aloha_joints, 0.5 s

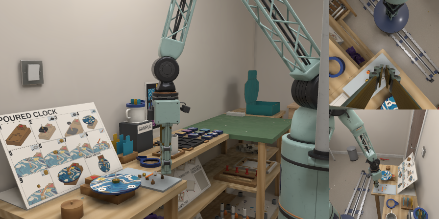R joints -41 33 132 -1 16 1, 454 365 862, 0 0 -100, -65 76 0, 9. Torso joints 89. Camera -109 1240 1212, 54 -83 -14, -84 -54 -1
[-0.714, 0.570, 2.296, -0.015, 0.275, 0.024, 0.05, 0.089]

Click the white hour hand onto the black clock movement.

[-0.711, 0.569, 2.281, -0.010, 0.289, -0.629, 0.00, 0.089]
